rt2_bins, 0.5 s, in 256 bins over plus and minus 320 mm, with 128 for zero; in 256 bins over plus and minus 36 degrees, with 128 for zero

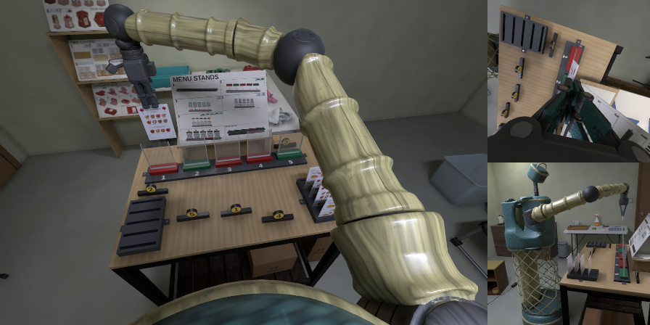R 855 70 329, -1 0 -100, 99 -16 -1, 1. Base. Head -19 44. Camera 128 -27 672, 68 -23 -69, -32 -95 0

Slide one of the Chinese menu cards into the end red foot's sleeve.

0 134 142 123 128 128 128 255 128 128 128 128 128
